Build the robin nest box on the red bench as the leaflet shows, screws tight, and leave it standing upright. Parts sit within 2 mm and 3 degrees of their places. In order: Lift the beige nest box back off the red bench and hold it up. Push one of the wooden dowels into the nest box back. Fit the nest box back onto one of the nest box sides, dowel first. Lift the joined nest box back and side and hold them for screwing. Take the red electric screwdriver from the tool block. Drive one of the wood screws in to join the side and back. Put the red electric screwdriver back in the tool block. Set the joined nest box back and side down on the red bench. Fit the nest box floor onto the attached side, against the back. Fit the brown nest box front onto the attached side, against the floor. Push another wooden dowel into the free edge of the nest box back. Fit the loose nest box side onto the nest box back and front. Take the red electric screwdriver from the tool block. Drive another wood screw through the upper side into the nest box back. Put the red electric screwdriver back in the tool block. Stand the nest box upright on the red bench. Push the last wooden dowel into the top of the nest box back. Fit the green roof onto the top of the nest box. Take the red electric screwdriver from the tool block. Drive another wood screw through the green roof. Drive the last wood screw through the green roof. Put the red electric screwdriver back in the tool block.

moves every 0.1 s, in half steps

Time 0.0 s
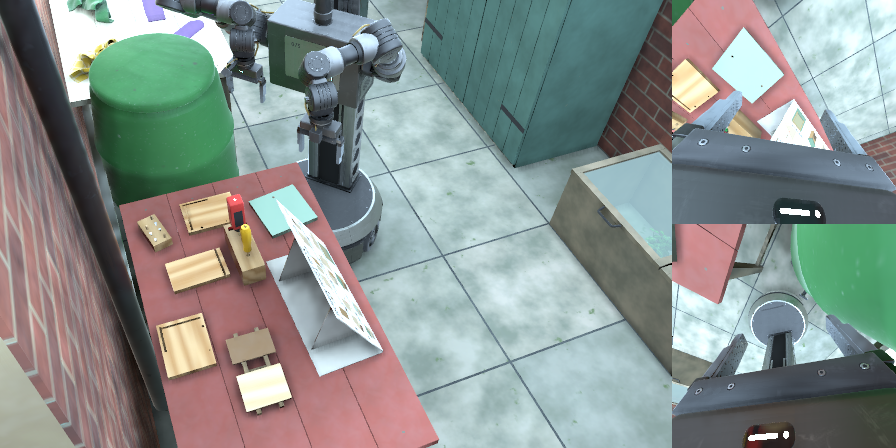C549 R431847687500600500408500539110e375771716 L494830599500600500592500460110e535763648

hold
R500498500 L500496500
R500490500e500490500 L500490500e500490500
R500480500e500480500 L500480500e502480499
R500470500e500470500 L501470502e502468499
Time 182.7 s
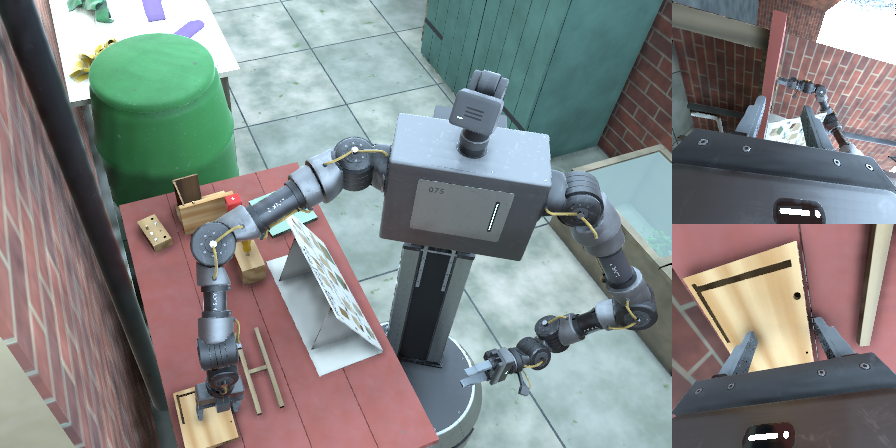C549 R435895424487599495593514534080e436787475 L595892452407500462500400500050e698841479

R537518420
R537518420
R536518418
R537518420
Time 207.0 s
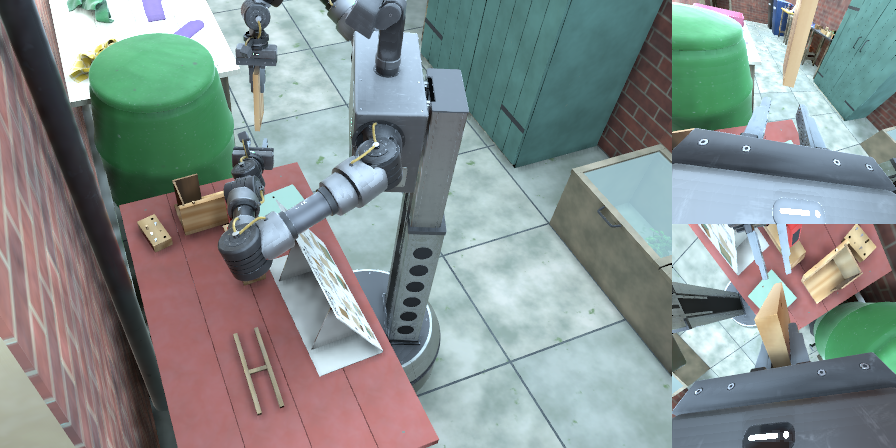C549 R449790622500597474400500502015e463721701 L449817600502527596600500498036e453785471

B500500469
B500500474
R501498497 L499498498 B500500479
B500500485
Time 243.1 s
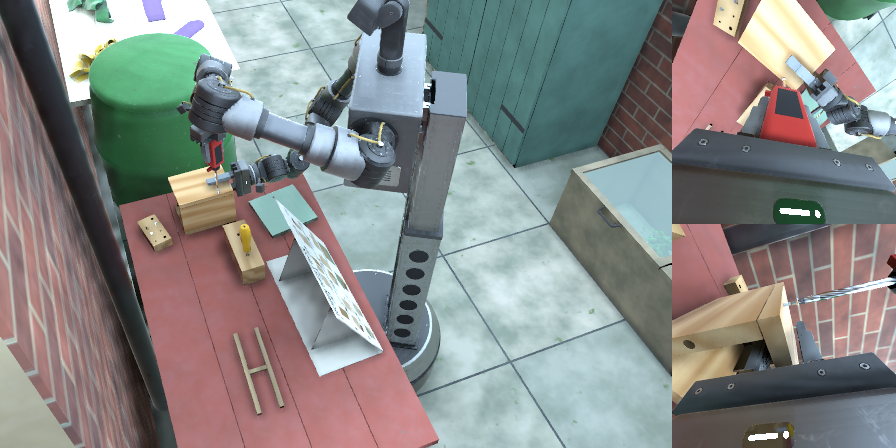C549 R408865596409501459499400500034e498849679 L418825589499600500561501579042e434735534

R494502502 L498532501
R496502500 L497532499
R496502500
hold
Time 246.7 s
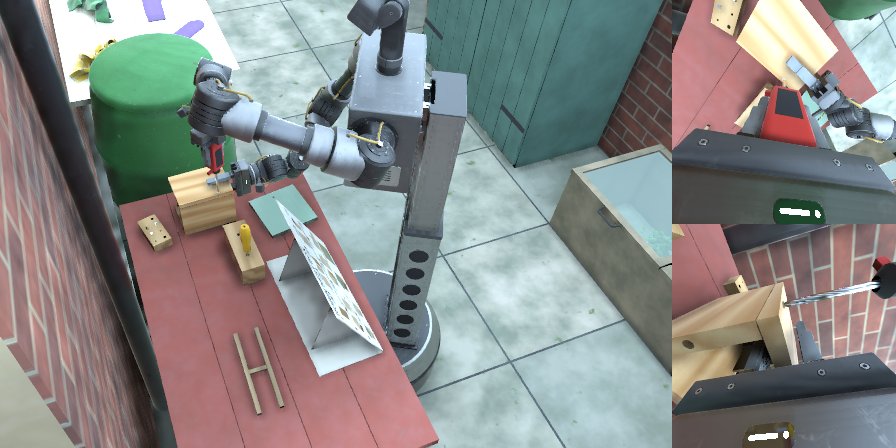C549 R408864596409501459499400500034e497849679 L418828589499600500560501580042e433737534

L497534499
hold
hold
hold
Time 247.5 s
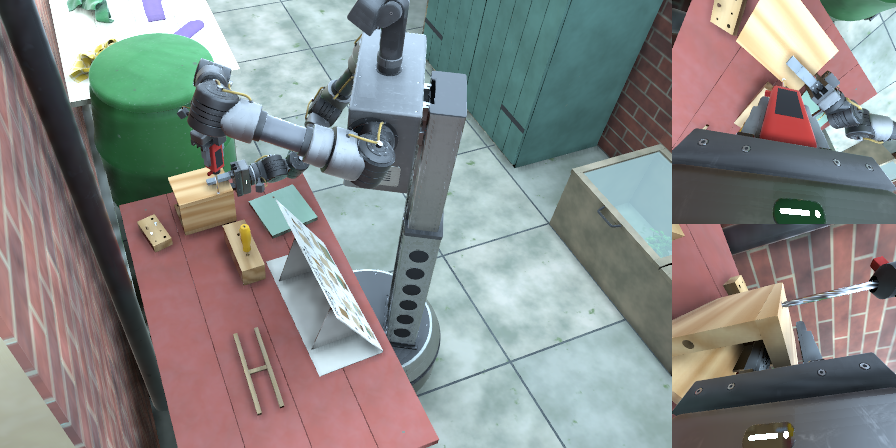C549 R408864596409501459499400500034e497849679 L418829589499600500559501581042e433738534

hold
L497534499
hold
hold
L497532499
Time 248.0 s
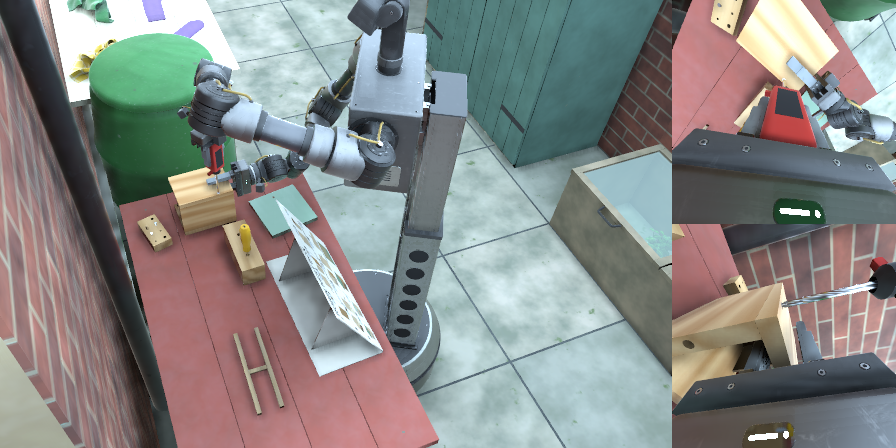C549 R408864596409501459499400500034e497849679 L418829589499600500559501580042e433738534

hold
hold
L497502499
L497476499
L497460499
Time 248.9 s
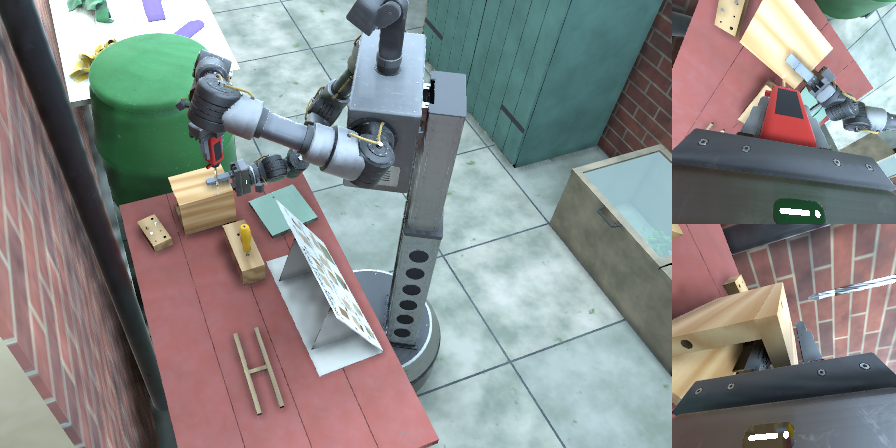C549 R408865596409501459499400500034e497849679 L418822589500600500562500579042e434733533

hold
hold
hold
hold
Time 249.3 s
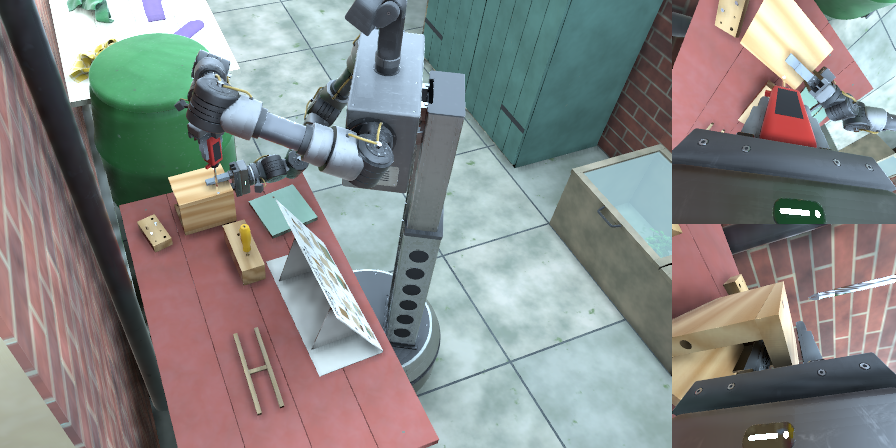C549 R407865596409501459499400500034e497849679 L417822589500600500562500579042e434733533

L504498500
hold
hold
hold
hold
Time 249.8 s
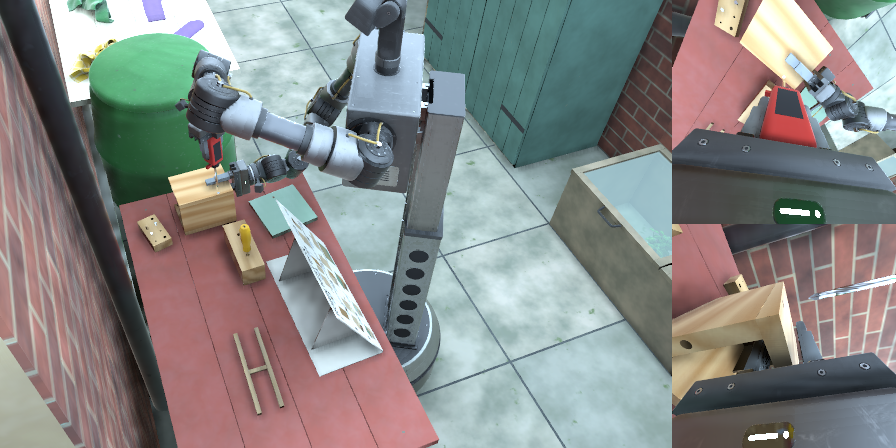C549 R407865596409501459499400500034e497849679 L417822589500600500562500579042e434733533

L511508485500508500500
R500498500 L522520465500518500500
R499498498499500503500 L539538438500532500500
R499496498499500503466 L552548418500542500500
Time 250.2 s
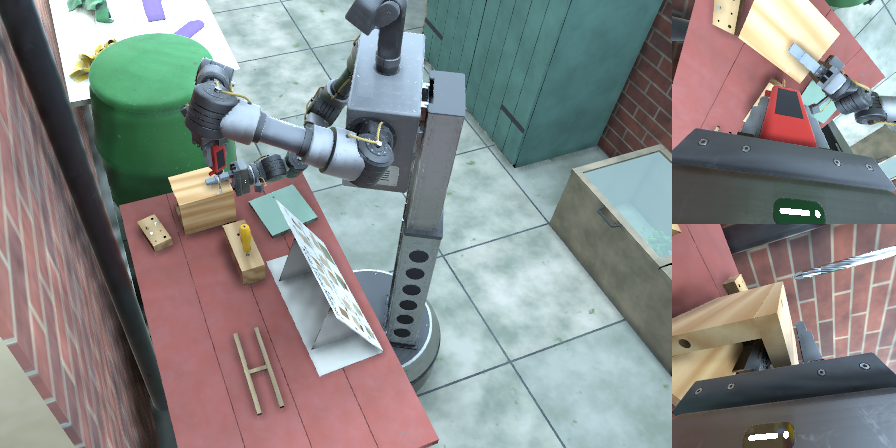C549 R407865596409501459499400500034e497849678 L421826583499600500571500571042e434735526

R501498497 L559554408499546498500
L558552411499546498500
L547542431499536498500e502520443
L534530451499526498500e504512462
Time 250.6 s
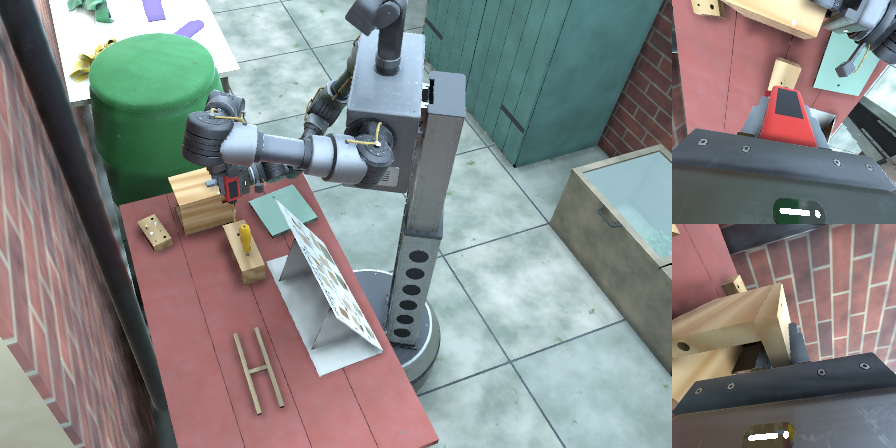C549 R407864596409500459500400500015e498850678 L433837565500600500589500546042e433740511

L518514475
hold
L501498502500500500500
hold
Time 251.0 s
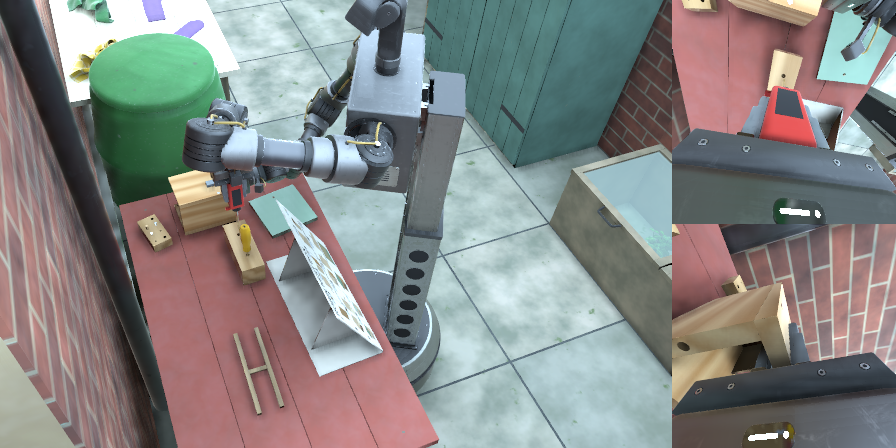C549 R407864596409500459500400500015e498850678 L435839562500600500591500541042e434741509

hold
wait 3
L500498500
L497498499
hold
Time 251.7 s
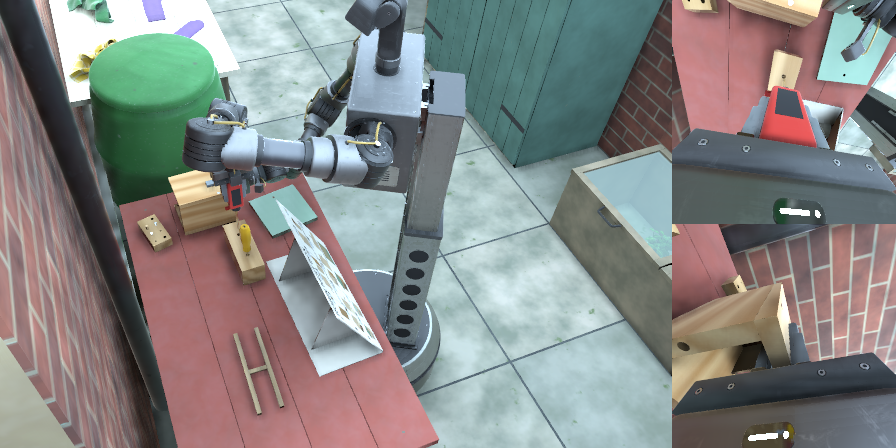C549 R407864596409500459500400500015e498850678 L434839562500600500591500541042e434741509

hold
hold
L503506501
L503516501500502500500
L500520500
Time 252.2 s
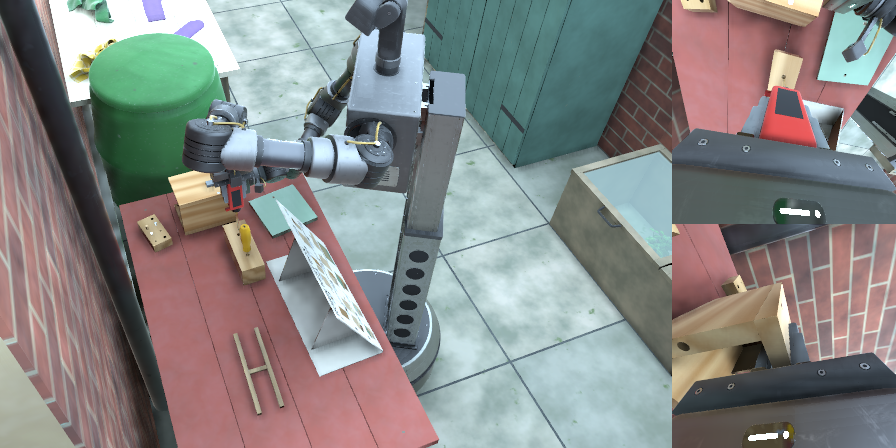C549 R407864596409500459500400500015e497850678 L435841562500600500591500541042e433742509

L500520500
L500514500
L503508501
L501506502
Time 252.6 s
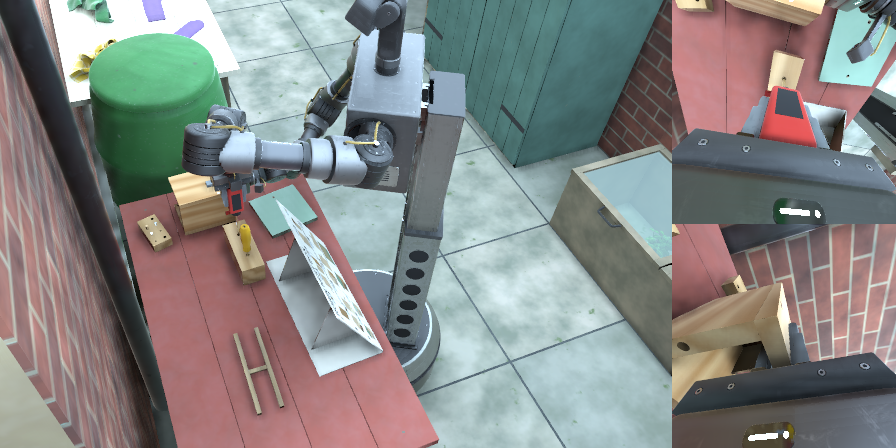C549 R407864596409500459500400500015e498850678 L434844562500600500591500540042e432745509

L500508500
L500510500
L500510500
L502508499
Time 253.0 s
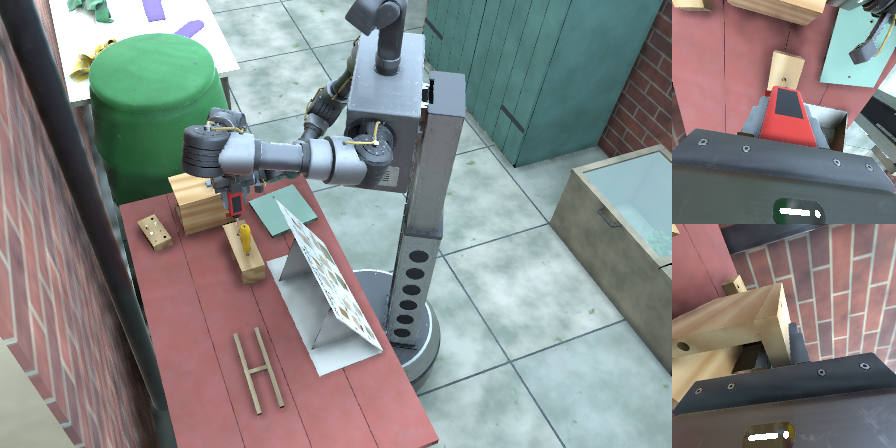C549 R407864596409500459500400500015e497850678 L434846562500600500592500540042e432747510

L502504499
hold
hold
hold
L501510502
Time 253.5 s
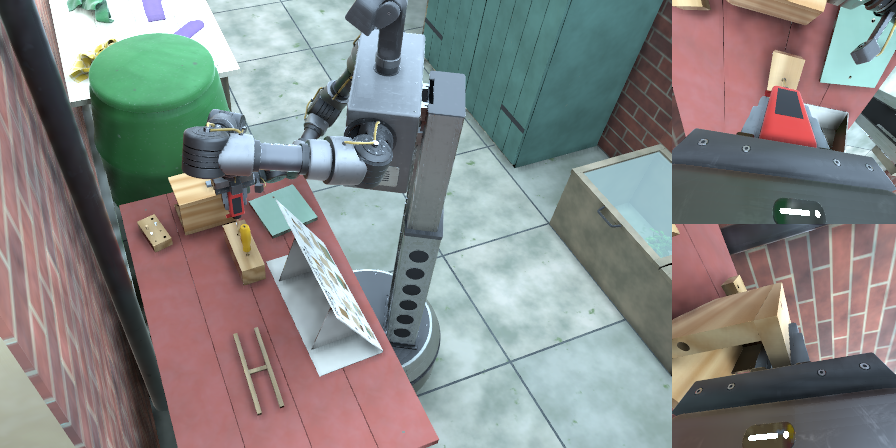C549 R407864596409500459500400500015e498850678 L434847562500600500592500540042e432747510

L501522502
L501540502
L500550500
L500548500
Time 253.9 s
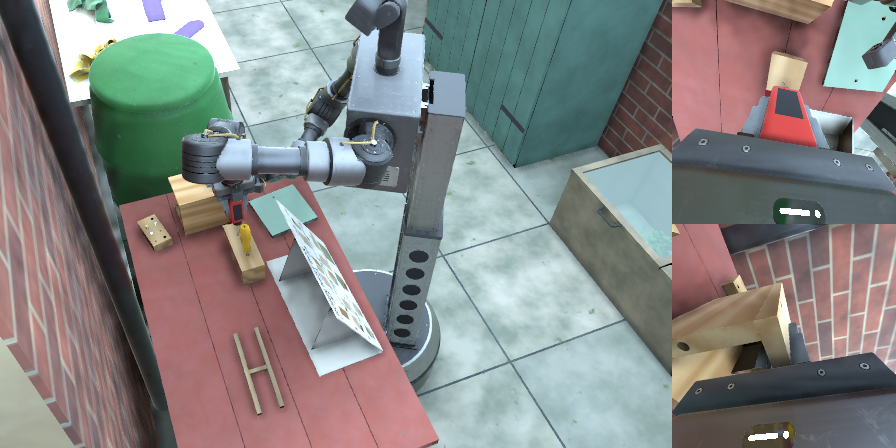C549 R407864596409500459500400500015e498850678 L434856562500600499592500540042e430753511

L500538500501500502500
L501522502
L501512502500500500528
L501504502500500500500
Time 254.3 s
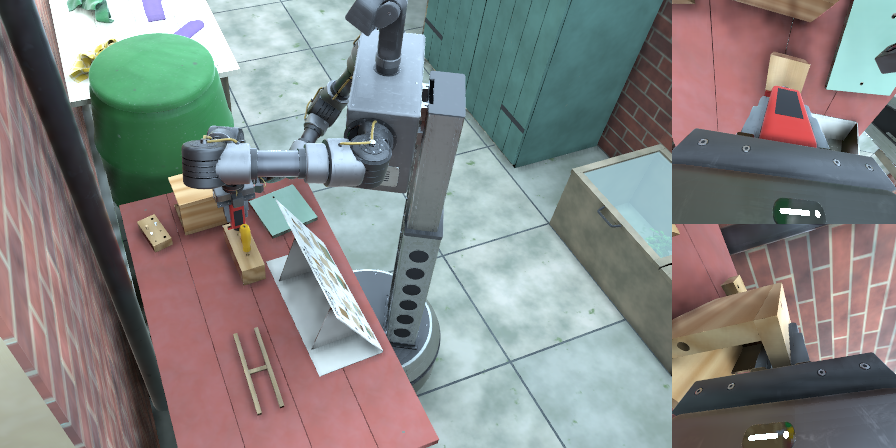C549 R407864596409500459500400500015e497850678 L434861562500600499592500540042e430758512

hold
hold
hold
hold
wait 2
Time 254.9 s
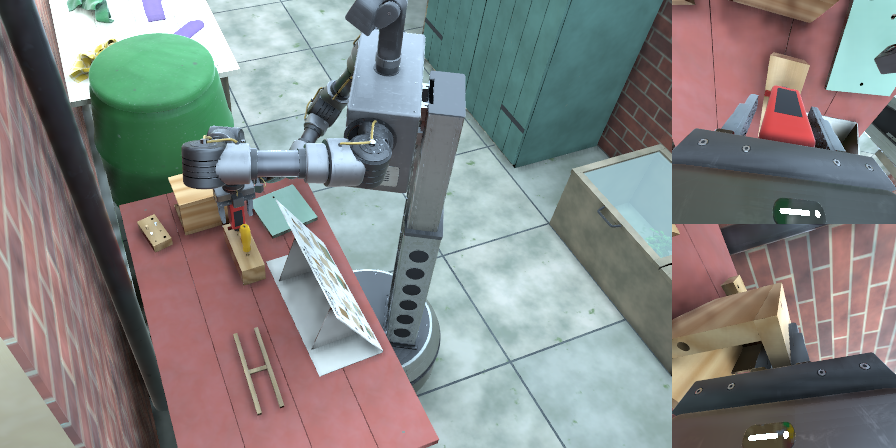C549 R407864596409500459500400500015e497850678 L434861563500600500592500540070e430759512

R500474500 L500486500e502482504
R499450498502498499500 L500470500
R501442497506486500500 L500446500
R503458497513472499500e456452566 L502428499
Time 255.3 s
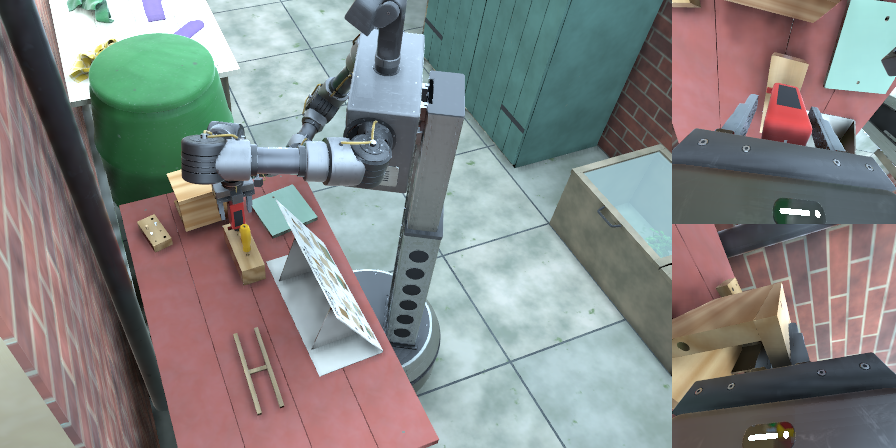C549 R407858595410503456498400497015e495847683 L434855563500600500592500540070e430753512

R506460493524452496500e432414597 L502418499
R510454492536436494500e411376608 L501420502
R511448495543426495500e402348599 L501436502
R514448498545424499500e405340568 L497456499
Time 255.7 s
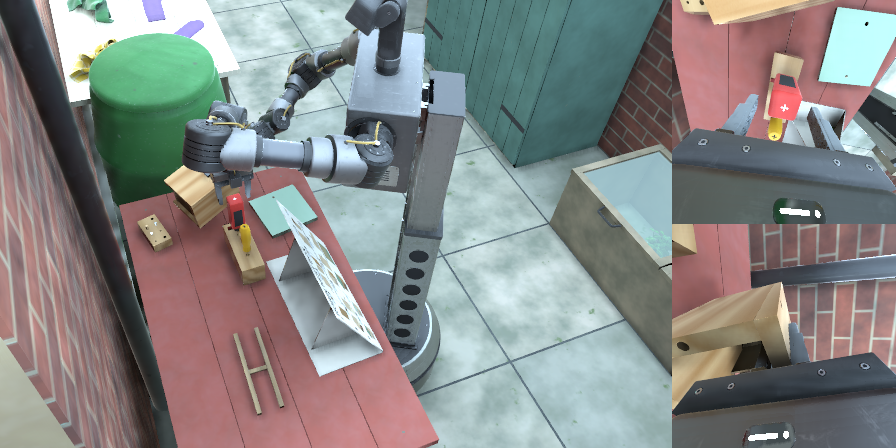C549 R409850594436521426498403474015e479824702 L434840563499600500592501540070e433741509

R515446500545422505500e411342535 L485476485500494500500
R517444504544422508500e419348508 L464488470500486500460
R514442507544422512500e423350482 L437492448500476500460
R513442510543422515500e426352457 L415492431500470500460
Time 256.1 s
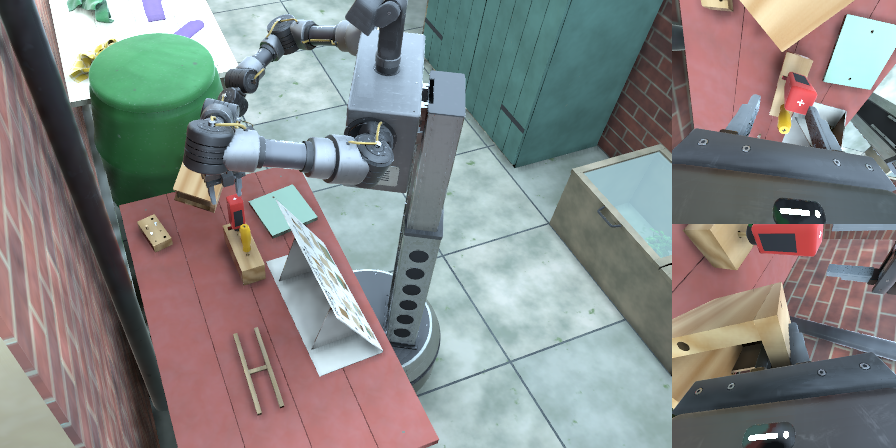C549 R413840594481546413523416450015e462793705 L427836557500600500588500548057e435739503

R511448517540422518500e437358442 L404494419500464500465
R511456528539422521500e444358428 L400500416500462500500
R510474546538420523500 L401508418500462500500
R507494558537420526500 L405516422500464500500
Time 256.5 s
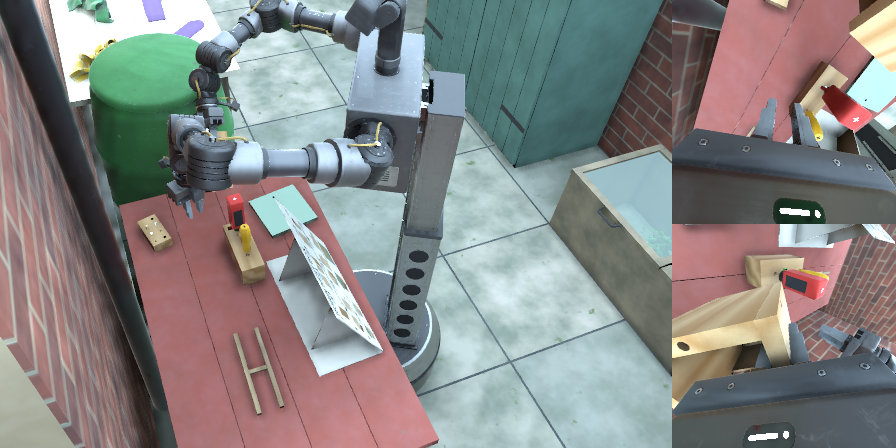C549 R415833600518568429560436453015e450766691 L407836541501600500573500569022e438742494

R503518555535422527500 L425516438501472502500
R501536545534422529500 L447512457499480503500
R500550532533422534500 L473506477499490503500
R497556525531422537500
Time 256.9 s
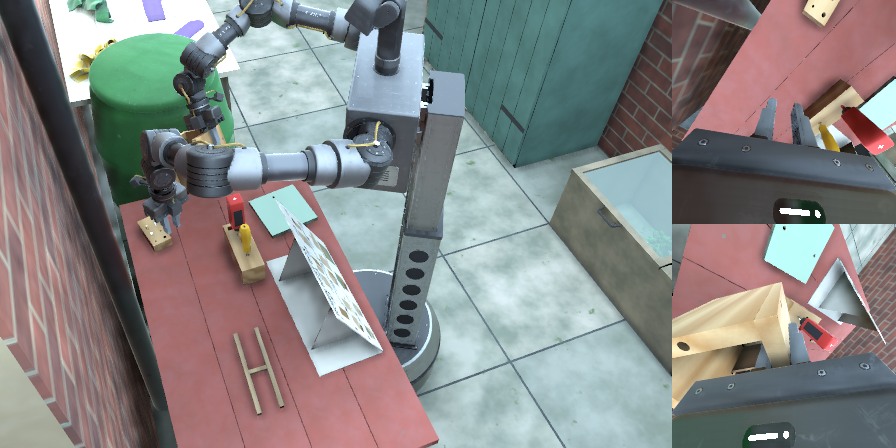C549 R416840609533587462589459482015e446751668 L395839531500600500561500579022e437745493

R496556521527422539500e496492411
R493556520522422543500e496512439
R490556517518424544500e497520471
R488550514513428542500e497518493
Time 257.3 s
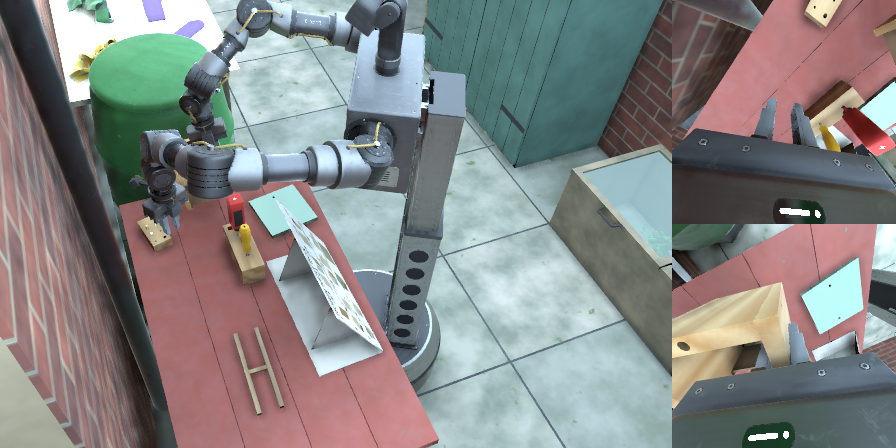C549 R415852613518598493595485529015e445752655 L395839531500600500561500579022e437745493

R491538510507442534500e498512505
R493526505504458524500
R497520503502478514500
R500518500
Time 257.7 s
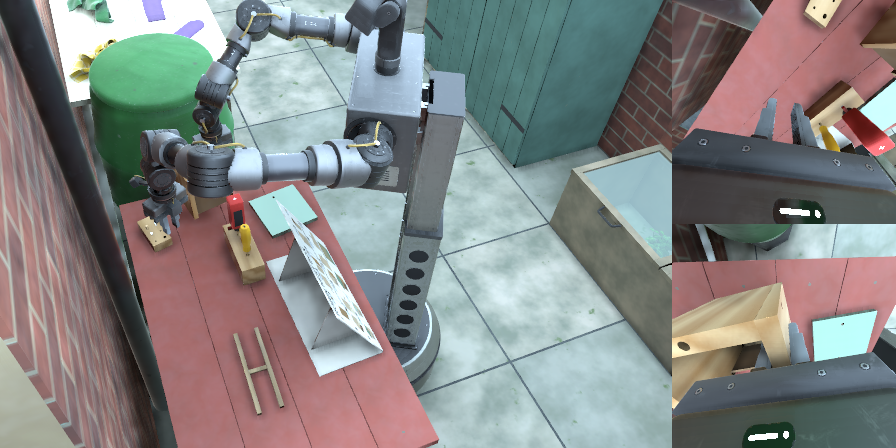C549 R413859615502600500582498557015e445754654 L395839531500600500561500579022e437745493

R499528498e496534506
R499540498e495548509
R500542500
R501536502
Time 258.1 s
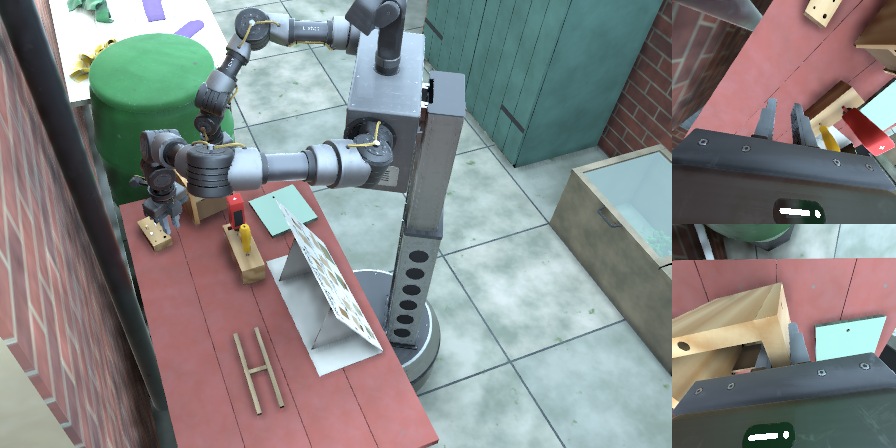C549 R413867614502600501582498557015e444762654 L395839531500600500561500579022e437745493

R500526500
R502516499
R499508498
hold
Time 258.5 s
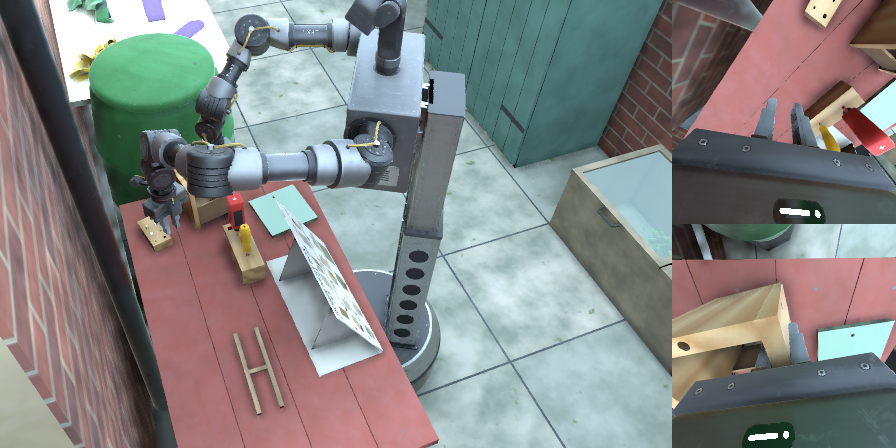C549 R413872615501600501582499557015e444766654 L395839531500600500561500579022e437745493

R502500499
hold
hold
hold
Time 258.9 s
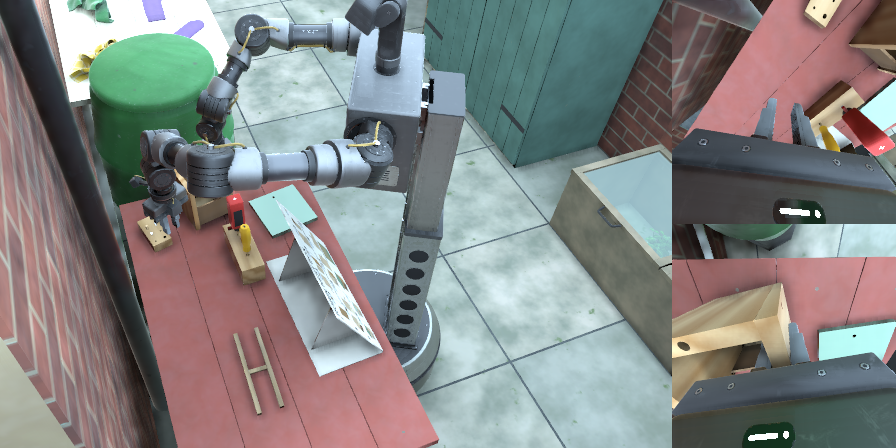C549 R413872614500600500582500557015e444766654 L395839531500600500561500579022e437745493

R500500500500500500525
hold
hold
hold
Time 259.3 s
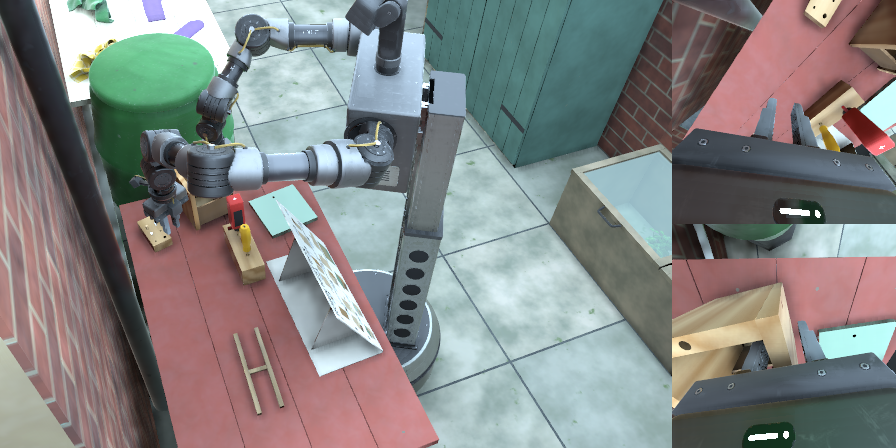C549 R413872614500600500582500557040e444766654 L395839531500600500561500579022e437745493

hold
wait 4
R500494500
R500482500
R500460500
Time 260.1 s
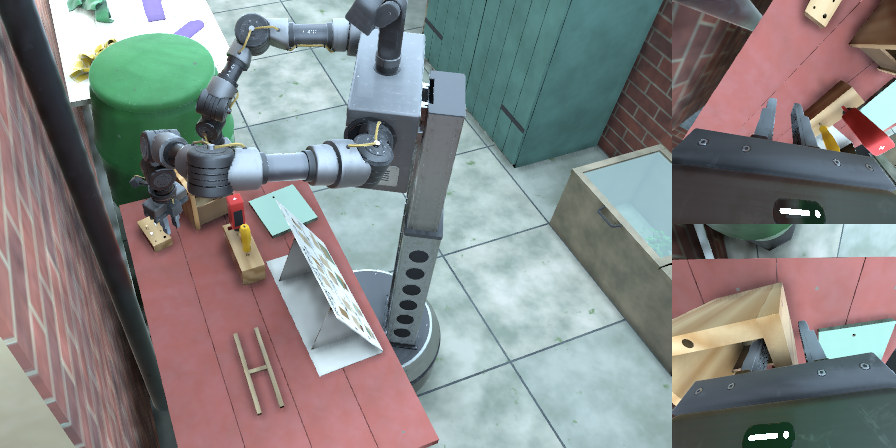C549 R413871614500600500582500557040e444765654 L395839531500600500561500579022e437745493

R501440502
R501424502
R502420499
R500436500
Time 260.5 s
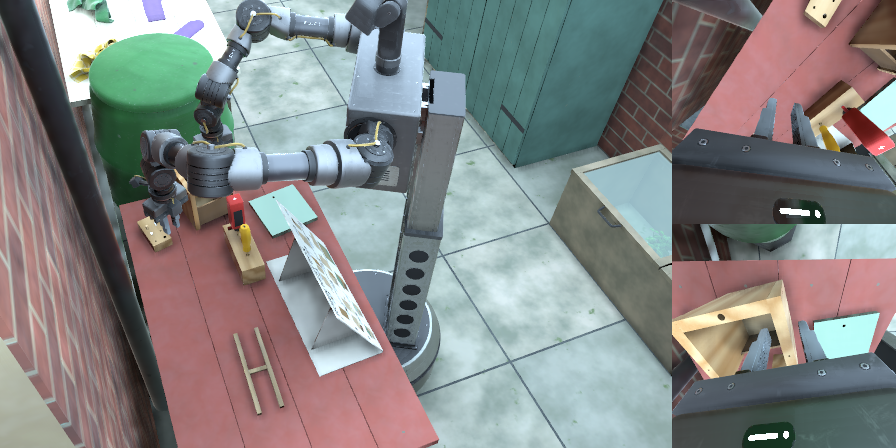C549 R413857615500600500582500557040e445754657 L395839531500600500561500579022e437745493

R503452501
R521458509
R539454516
R550452521
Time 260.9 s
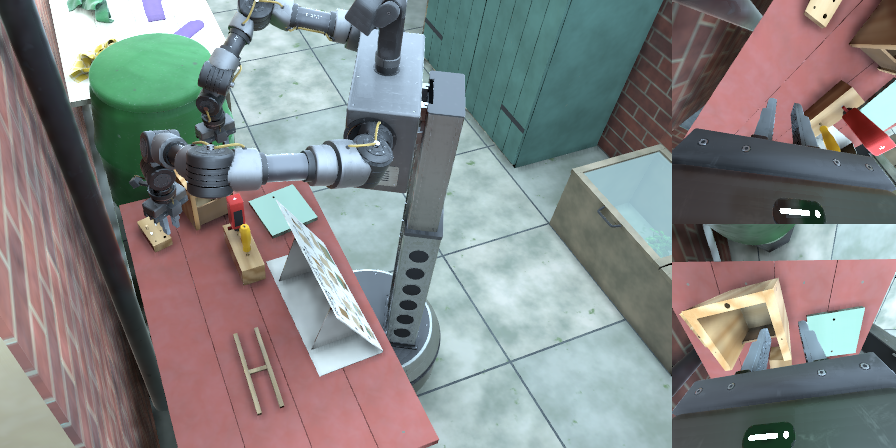C549 R417847616500600500582500557040e446746661 L395839531500600500561500579022e437745493

R550454521
R531470513
R513488505
hold
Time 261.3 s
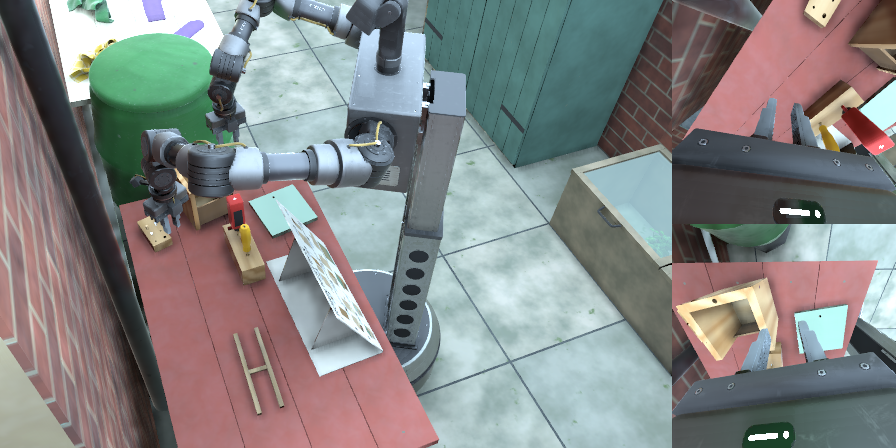C549 R424841619500600500582500557040e448741667 L396839531500600500561500579022e437745493

hold
hold
hold
hold
